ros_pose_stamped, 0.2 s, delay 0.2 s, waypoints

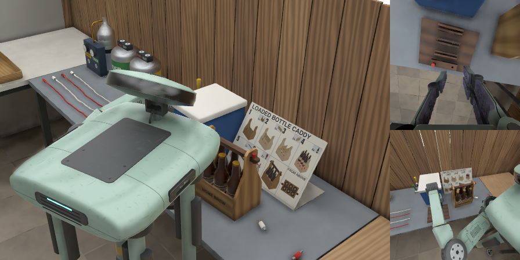R 527 272 191, 0 -1 -100, -18 -98 1, 36. Base. Camera -787 -701 1261, 73 44 -53, 52 -85 0
pose: {position: {x: 0.5273, y: 0.2716, z: 0.1915}, orientation: {x: 0.996, y: -0.089, z: -0.001, w: 0.006}}
gripper: {position: 0.0360}
base: {forward: 0.0000, left: 0.0000, turn_left: 0.000}

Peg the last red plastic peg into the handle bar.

pose: {position: {x: 0.5304, y: 0.3447, z: 0.1261}, orientation: {x: 0.996, y: -0.088, z: 0.000, w: 0.002}}
base: {forward: -0.0003, left: 0.0003, turn_left: 0.000}
